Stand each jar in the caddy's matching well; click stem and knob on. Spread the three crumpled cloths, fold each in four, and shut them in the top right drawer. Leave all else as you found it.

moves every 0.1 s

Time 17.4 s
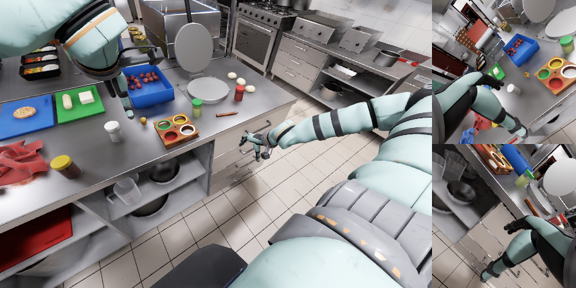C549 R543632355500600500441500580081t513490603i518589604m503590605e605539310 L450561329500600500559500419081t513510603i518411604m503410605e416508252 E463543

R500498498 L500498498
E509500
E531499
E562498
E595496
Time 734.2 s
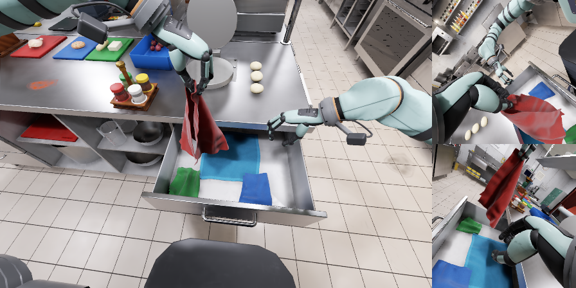C555 R541592315474596488414483548026t513522604i518558604m504562604e624556260 L489551317500600499400500503000t512465605i518455605m504457606e399525295 E506546

R495500501489507504500m500501501 L498498504501487500500
R495500501489508504500 L497498505501486500500
R495500501490508504500 L498498505500486499500
R495500501490508504500 L498498505500486500500
R495500501489508504500 L497497505500486500500
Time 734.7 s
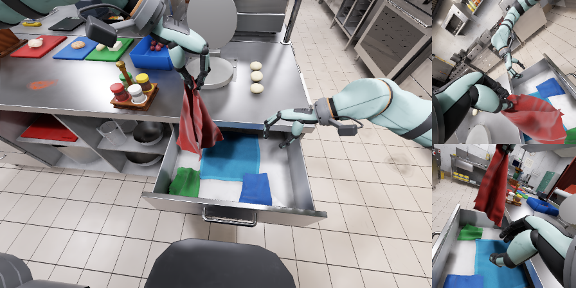C555 R537592316464589472424489564034t513516604i518563605m504563605e623559262 L488551321500600500403500475000t512465605i518455605m504457606e397522293 E506546

R495500501489508504500 L498497504501486500500
R495500501490508504500 L498498504501486500500
R494500501490508505500e498497504 L497498505500486500500e500491496
R493500500490508506500e499469507 L497498505500486500500
R494500500492510506500e499455507 L498497505500486500500
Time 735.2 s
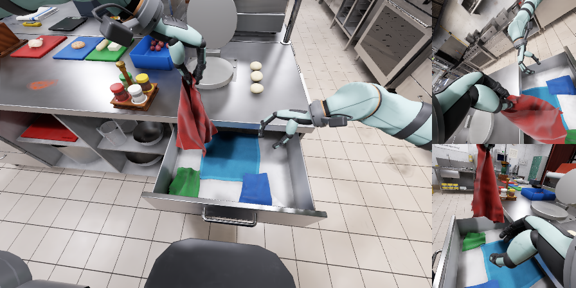C555 R534593317451578461435497576034t513516604i518563605m504563605e622554264 L486551324500600500413500451000t512465605i518455605m504457605e397518290 E506546

R495500501494511506500e498462505 L498498505500486500500
R494501501495512507500e498477503 L498499505501486500500
R494501500496512507500e498486502 L498498505501486500500
R493501499497511508500e499492501 L498498505500486500500
R493501499497511508500e499497501 L498498504500486500500
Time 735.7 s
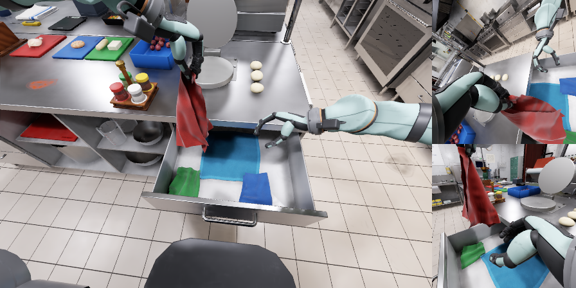C555 R530593317433567467454497589034t513516604i518563605m504563605e621541265 L485550327500600500429500429000t512465605i518455605m504457605e398514289 E506546

R493501500497512508500e499501501 L498498504500486500500
R492501499497512508500 L497499505500486500500
R492502499497511507500 L498499505501486500500
R492501499497511508500 L498499505501486500500
R492501499497512508500 L498498505500486500500
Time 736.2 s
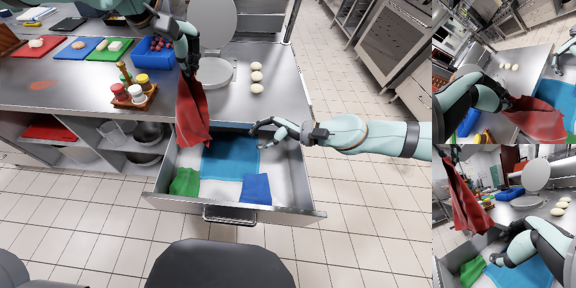C555 R526595319418554480475498597034t513516604i518563605m504563605e622544265 L485551331501600501451501413000t512465605i518455605m504457605e401511289 E506546

R493501499498511508500 L498498505500487500500
R493501499498510507500 L498498504500488501500
R494500499498509506500 L498498503500489500500
R495500498498506504500e500516498 L498499502500492500500
R497500499499504502500 L499499501500496500500
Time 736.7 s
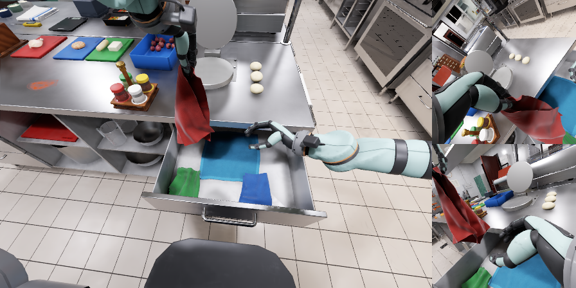C555 R522595319410544492491500600034t513516604i518563605m504563605e622552264 L484550334501600500469500405000t512465605i518455605m504457605e404507290 E506546

R498499499500502501500 L499498500501498500500
hold
hold
hold
L500499499
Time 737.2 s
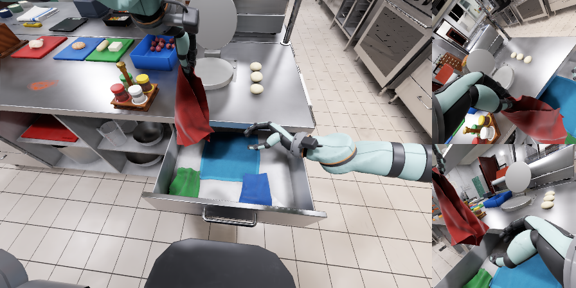C555 R522596319410542494494500600034t513516604i518563605m504563605e622554264 L484551334500600501472501404000t512465605i518455605m504457605e405507290 E506546

hold
hold
hold
hold
hold
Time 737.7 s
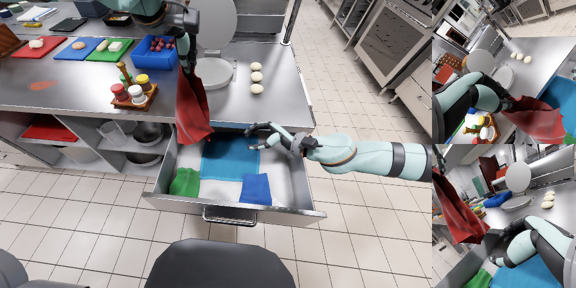C555 R522596319410542494494500600034t513516604i518563605m504563605e622554264 L484551334500600501472501404000t512465605i518455605m504457605e405507290 E506546

hold
hold
hold
hold
hold
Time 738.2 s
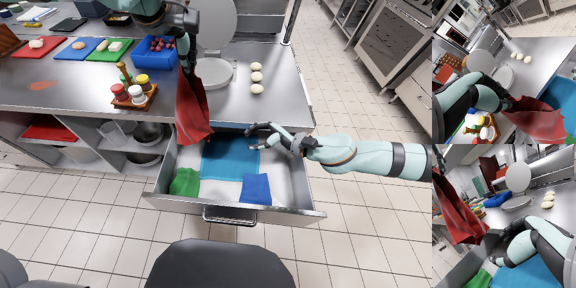C555 R522596319410542494494500600034t513516604i518563605m504563605e622554264 L484551334500600501472501404000t512465605i518455605m504457605e405507290 E506546

hold
hold
hold
hold
hold
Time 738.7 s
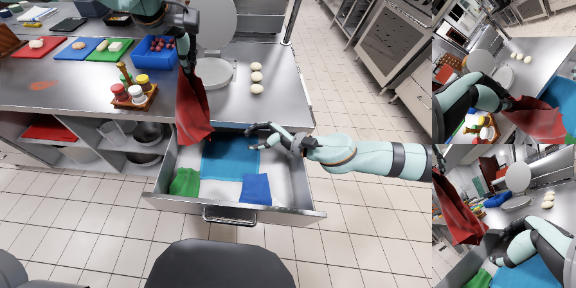C555 R522596319410542494494500600034t513516604i518563605m504563605e622554264 L484551334500600501472501404000t512465605i518455605m504457605e405507290 E506546

R498499500500500501500t500496501i500504501m500504500
R496500501500501501500t500495501i500505501
R493501503500503502500t500496500i500504500m500504500
R490502504500504504500e495521504
R487503506501504504500e493528504
